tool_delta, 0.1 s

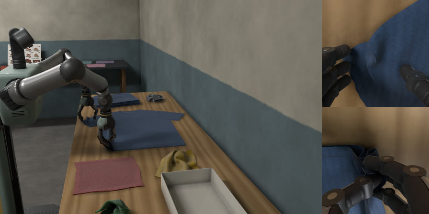R -283 636 1452, -1 100 0, -98 -1 -21, 0, tips 0 -1 141, 23 -5 141, 0 14 149, -23 -3 143. L -490 650 1898, 0 100 0, 98 0 22, 65, tips 0 42 145, 23 -40 147, 0 -40 146, -23 -41 147. Base. Camera 674, 0 29 96, 100 0 0

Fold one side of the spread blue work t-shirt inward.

R500500500t500513492i500500500m500481492r500498498 L500500502500500500501t500501500m500499501r500500500 B500500500
